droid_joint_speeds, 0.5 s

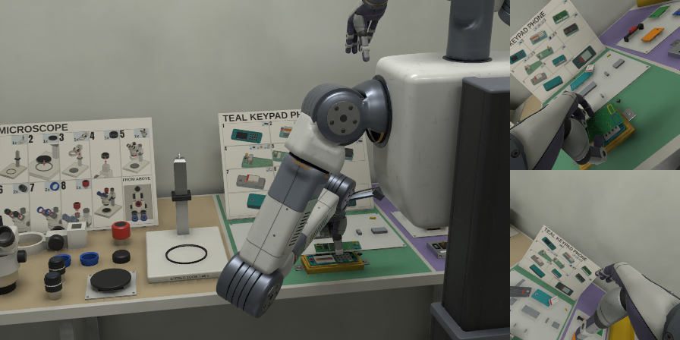R joints 115 15 -84 92 -101 93 -104, 543 29 1251, 0 0 -100, 100 0 0, 96, tips 15 -12 123, 21 106 124, 4 106 125, -13 107 122, -28 104 102. L joints -7 29 -34 133 0 -78 39, 370 120 822, 0 -6 -100, -99 13 0, 24, tips 17 -20 107, 17 -72 108, 7 -45 65, -10 -43 57, -22 -41 52. Torso joints 731. Base. Camera -1024 553 1530, 93 -16 -33, -17 -99 -1

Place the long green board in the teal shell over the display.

[0.00, 0.00, 0.00, 0.00, 0.00, 0.00, 0.00, 0.00, 0.000, 0.000, 0.000, 0.000, 0.000, 0.000, 0.000, 0.000, 0.000, 0.000, 0.000, 0.000, 0.000, 0.000, 0.000, -0.10, -0.02, 0.05, 0.02, -0.13, -0.01, 0.13, 0.91, 0.000, 0.000, 0.000, 0.000, 0.000, 0.000, 0.000, 0.000, 0.000, 0.000, 0.000, 0.000, 0.000, 0.000, 0.000, 0.000, 0.000, 0.000, 0.000]
